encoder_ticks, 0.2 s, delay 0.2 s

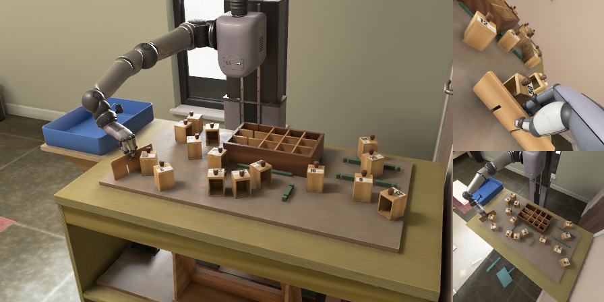R joints 87 22 64 28 -19 -67 -88, 643 -130 68, 3 15 -99, 25 95 16, 1, tips 13 31 105, 20 45 106, 6 44 106, -9 35 49. Torso joints 765. Base. Camera 1660 656 721, -81 -37 -46, -40 92 -3
3039,2303,2777,2367,1833,1283,1044,1,13,31,105,20,45,106,6,44,106,-9,35,49,765,0,0,2048

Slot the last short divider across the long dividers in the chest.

3105,2338,2763,2443,1824,1288,1090,0,14,39,102,19,40,104,5,39,103,-9,35,49,765,0,0,2048
